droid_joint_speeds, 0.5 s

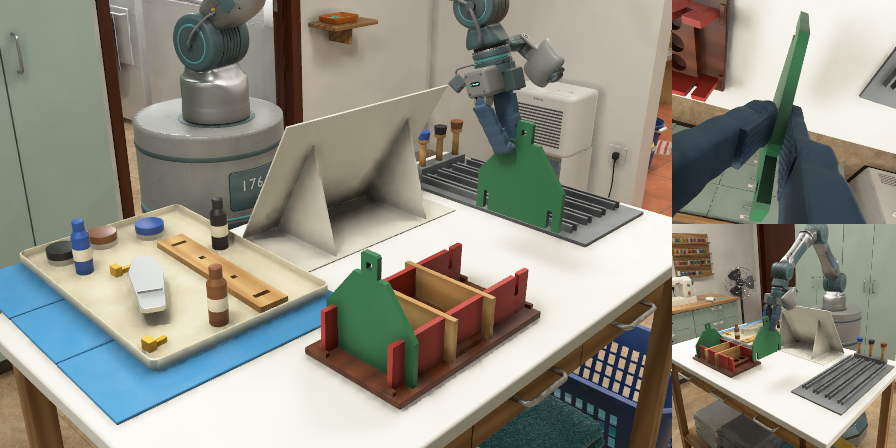R joints -8 40 81 -5 40 14, 742 90 1081, 33 -1 -94, 3 100 0, 8. Torso joints 264. Base. Camera 1408 -1034 1513, -63 66 -41, 72 69 -1

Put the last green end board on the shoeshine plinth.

[0.36, 0.06, -0.18, 0.19, 0.11, -0.49, 1.00, 0.000, 0.000, 0.000, 0.000]
